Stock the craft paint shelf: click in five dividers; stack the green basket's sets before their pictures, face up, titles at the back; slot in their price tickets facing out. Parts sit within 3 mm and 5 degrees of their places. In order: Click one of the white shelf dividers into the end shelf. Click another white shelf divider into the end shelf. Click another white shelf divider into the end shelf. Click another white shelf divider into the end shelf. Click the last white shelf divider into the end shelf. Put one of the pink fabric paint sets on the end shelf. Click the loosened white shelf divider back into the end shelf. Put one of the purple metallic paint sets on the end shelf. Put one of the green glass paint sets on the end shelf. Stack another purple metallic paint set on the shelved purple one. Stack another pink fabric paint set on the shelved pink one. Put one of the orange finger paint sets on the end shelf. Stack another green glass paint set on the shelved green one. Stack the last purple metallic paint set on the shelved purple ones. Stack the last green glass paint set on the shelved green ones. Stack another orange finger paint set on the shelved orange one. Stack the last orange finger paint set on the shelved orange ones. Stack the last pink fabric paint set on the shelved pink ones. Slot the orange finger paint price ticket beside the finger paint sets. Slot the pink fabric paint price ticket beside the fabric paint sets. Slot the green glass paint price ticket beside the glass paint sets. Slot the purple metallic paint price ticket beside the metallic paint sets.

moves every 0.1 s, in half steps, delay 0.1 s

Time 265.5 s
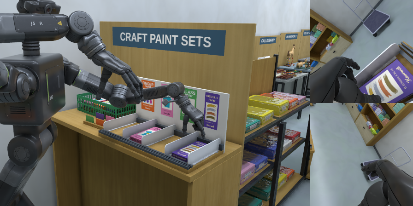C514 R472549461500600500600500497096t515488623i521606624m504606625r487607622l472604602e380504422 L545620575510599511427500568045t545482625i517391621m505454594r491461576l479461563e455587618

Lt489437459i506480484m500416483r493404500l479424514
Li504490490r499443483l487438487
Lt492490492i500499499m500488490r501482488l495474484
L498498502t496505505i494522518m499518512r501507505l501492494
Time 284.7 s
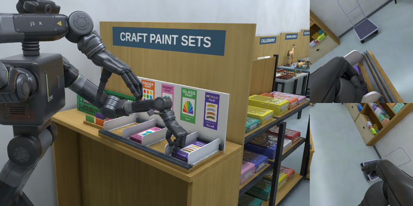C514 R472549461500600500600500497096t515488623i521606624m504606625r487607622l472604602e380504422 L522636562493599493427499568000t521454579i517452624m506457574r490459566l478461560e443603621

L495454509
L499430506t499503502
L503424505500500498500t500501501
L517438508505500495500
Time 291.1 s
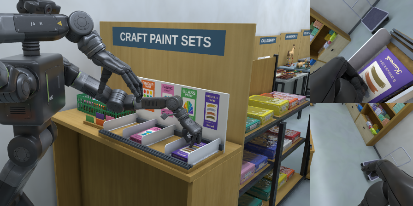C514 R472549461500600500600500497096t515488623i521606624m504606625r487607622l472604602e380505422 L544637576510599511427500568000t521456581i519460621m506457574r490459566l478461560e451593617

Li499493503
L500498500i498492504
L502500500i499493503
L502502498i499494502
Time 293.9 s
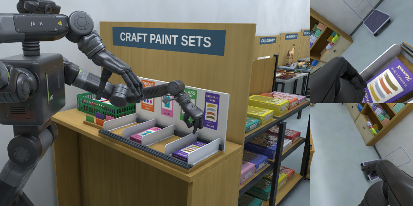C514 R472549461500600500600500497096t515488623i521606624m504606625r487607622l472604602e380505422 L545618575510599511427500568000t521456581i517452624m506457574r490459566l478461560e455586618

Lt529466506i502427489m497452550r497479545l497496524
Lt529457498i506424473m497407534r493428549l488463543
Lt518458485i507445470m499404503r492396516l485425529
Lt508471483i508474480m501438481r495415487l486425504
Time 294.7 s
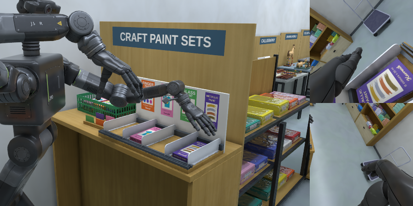C514 R472549461500600500600500497096t515488623i521606624m504606625r487607622l472604602e380505422 L545618575510599511427500568024t558396573i526362604m504353608r482357599l462383591e455586618

Lt482520517i503520513m501598457r507602485l513574496
Lt478517512i501518509m501563439r507584449l515572464
Lt485510505i501508503m501518454r504539445l520540453
Lt492504501i500505501r501506471l509508469
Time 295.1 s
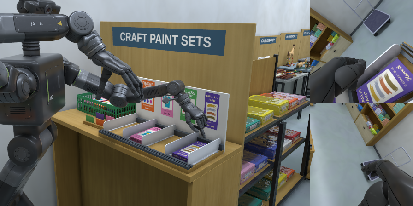C514 R472549461500600500600500497096t515488623i521606624m504606625r487607622l472604602e380505422 L545618575510599511427500568000t541416593i529387621m505460581r489458592l471456589e455586618

Lt498503502i501498498m500499495l499500487
Lt499502500i500497498r500500498l500498496
L495490503t500501499i501496497r500500498l499499497
L493482507t500501499i500496497r500498495
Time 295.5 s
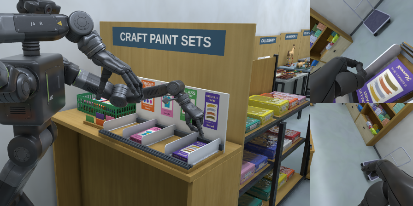C514 R472549461500600500600500497096t515488623i521606624m504606625r487607622l472604602e380505422 L545618575510599511427500568000t533421595i528394624m505459564r490464563l478463556e455586618

L479470519i501496497l500500499
L463462535i501496497
L440458556498498500500i501496497
L420456572i500496497
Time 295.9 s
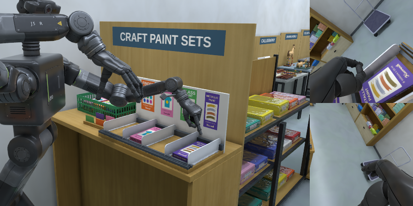C514 R472549461500600500600500497096t515488623i521606624m504606625r487607622l472604602e380505422 L542613578510599511427500568000t533422594i528394624m505459564r490462558l478462555e453587623

L406460584498498500500i500496497
L399462589498498500500i500496497
L399464591i501496497
L399464589500496502500i501496497
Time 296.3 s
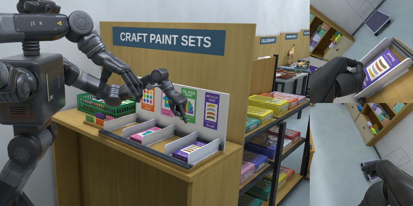C514 R472549462500600500600500497096t515488623i521606624m504606625r487607622l472604602e380505422 L525605594511599510425502567000t533422594i528394624m505459564r490462558l478462555e442592640

L397464591500496502500i501496497
L397464591500496502500i500496497
L399468591498498502500i500496497
L401472591498498502500i500496497
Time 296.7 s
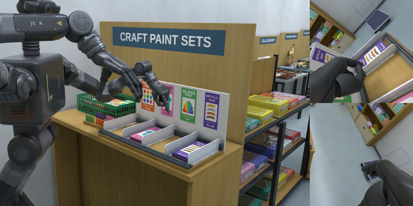C514 R472549462500600500600500497096t515488623i521606624m504606625r487607622l472604602e380505422 L505598612511599510424502565000t533422594i528394624m505459564r490462558l478462555e426591658

L407486592498496502500i501496497
L413498589i501496497
L420514586500498502500i501496497e388496533
L426524585500498502500e400528505
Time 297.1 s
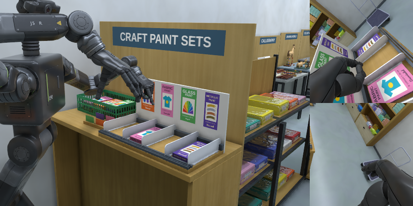C514 R472549462500600500600500497096t515488623i521606624m504606625r487607622l472604602e380505422 L486595630511599509422503563000t533422594i528394624m505459564r490462558l478462555e403585673

L427536589499496504500i500496497e405550485
L424540597i500496497e409554473
L425542605501494504500i500496497
L432536612i501496497
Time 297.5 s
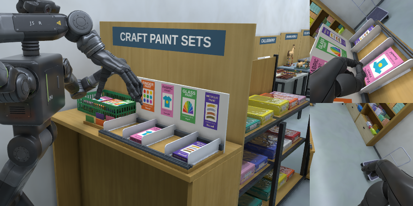C514 R472549462500600500600500497096t515488623i521606624m504606625r487607622l472604602e380505422 L471601647510599509422503562000t533422594i528394624m505459564r490462558l478462555e384593672

L443530621502494502500i501496497
L456522627502494500500i501496497
L468516633502494500500
L475510636502494502500i500496497
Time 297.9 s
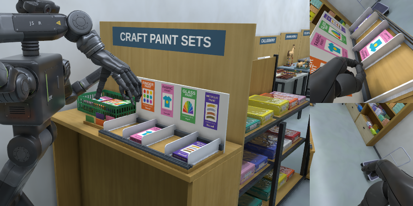C514 R472549462500600500600500497096t515488623i521606624m504606625r487607622l472604602e380505422 L458607670509599509419502559000t533422594i528394624m505459564r490462558l478462555e373598667

L479508636502494502500i500496497
L481508637502494500500i500496497
L479508638504494501500i501496497
L480510634504492501500i501496497
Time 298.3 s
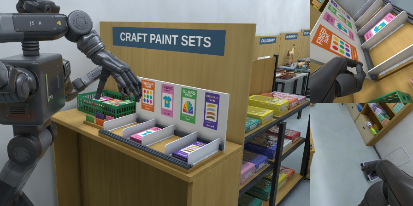C514 R472549462500600500600500497096t515488623i521606624m504606625r487607622l472604602e380505422 L454609697509599510417501556000t533422594i528394624m505459564r490462558l478462555e374593671

L482514621i501496497
L485518599502494500500i500496497
L491520569i500496497
L494518542i500496497
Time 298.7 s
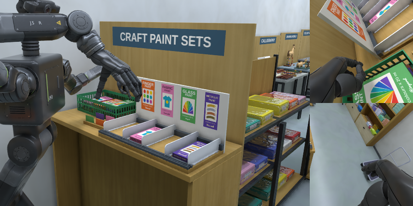C514 R472548462500600500600500497096t515488623i521606624m504606625r487607622l472604602e380505422 L450611721508599511415501553000t533422594i528394624m505459564r490462558l478462555e379584676

L500512518i501496497
Li501496497
Li501496497
Li501496497
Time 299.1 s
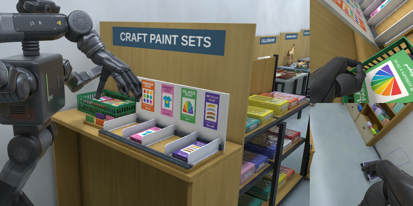C514 R472549462500600500600500497096t515488623i521606624m504606625r487607622l472604602e380505422 L449614727508599512415501552000t533422594i528394624m505459564r490462558l478462555e381582678

L500500498i500496497
Li500496497
Li500496497
L503498496i501496497
L505498495i501496497
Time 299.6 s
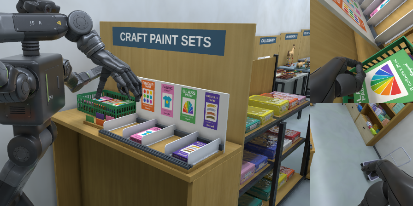C514 R472549462500600500600500497096t515488623i521606624m504606625r487607622l472604602e380505422 L449614727508599512415501552000t533422594i528394624m505459564r490462558l478462555e381582678

L505498495i501496497
Li500496498
hold
hold
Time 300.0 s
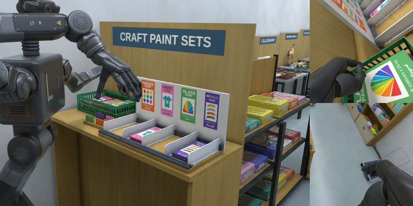C514 R472549462500600500600500497096t515488623i521606624m504606625r487607622l472604602e380505422 L449615726508599512415500552000t533422594i528394624m505459564r490462558l478462555e381582677

L501500496502506500500
L499504494502514498500
L497508492500524498500
L497512492500526500500
L499520494500520502500
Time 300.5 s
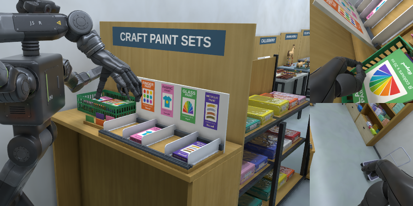C514 R472549462500600500600500497096t515488623i521606624m504606625r487607622l472604602e380505422 L449616726510599512420501559000t533422594i528394624m505459564r490462558l478462555e382582678

L501526494500512500500
L503528494
L503526494
L503518496
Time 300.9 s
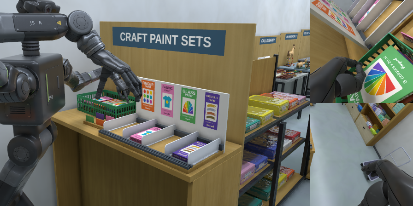C514 R472549462500600500600500497096t515488623i521606624m504606625r487607622l472604602e380505422 L448621725511599511426501567000t533422594i528394624m505459564r490462558l478462555e384582678

L503512496
L502510498
L502510498i501496497
L502508498i501497497
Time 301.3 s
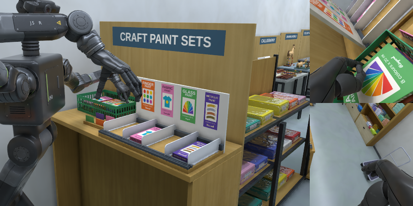C514 R472549462500600500600500497096t515488623i521606624m504606625r487607622l472604602e380505422 L449624724511599511426501567000t533422594i528393624m505459564r490462558l478462555e384583677

L500506498i501497496
L498504500i501498497
L498502502i500499499
L497500504
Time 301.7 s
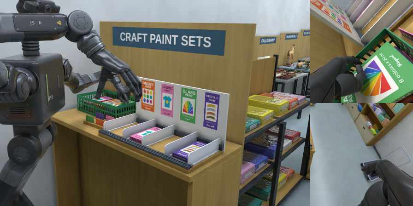C514 R472549462500600500600500497096t515488623i521606624m504606625r487607622l472604602e380505422 L448626725511599511426501567000t533422594i529390620m505459564r490462558l478462555e384583677

L497498504
L495498503
L495498503i500502501
L495498503
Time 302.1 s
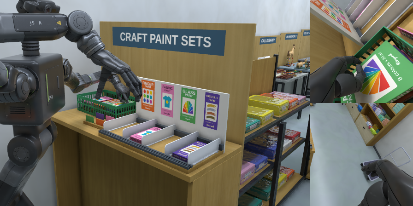C514 R472549462500600500600500497096t515488623i521606624m504606625r487607622l472604602e380505422 L448626726511599511426501567000t533422594i529389620m505459564r490462558l478462555e384583677

L495498503
L495498503i500502501
L495498503
L496498501i500502501
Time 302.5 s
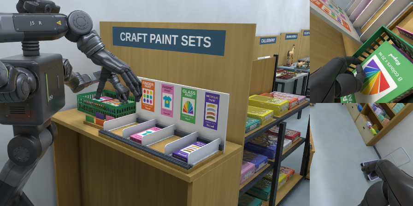C514 R472549462500600500600500497096t515488623i521606624m504606625r487607622l472604602e380505422 L446626727511599511426501567000t533422594i529390621m505459564r490462558l478462555e384582677

L498496502i500502501
L500490500
L500480498
L500462498
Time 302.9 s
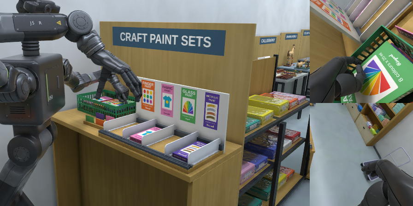C514 R472549462500600500600500497096t515488623i521606624m504606625r487607622l472604602e380505422 L446626727511599511426501567000t533422594i529391622m505459564r490462558l478462555e384582678

L502446498i500499500e493476509
L503444496
L503458496i500499499
L502478498
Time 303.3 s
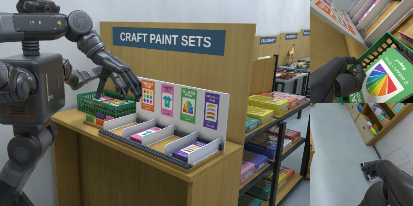C514 R472548462500600500600500497096t515488623i521606624m504606625r487607622l472604602e380505422 L446617727511599511426501567000t533422594i529390622m505459564r490462558l478462555e383578679

L502490498
hold
hold
hold
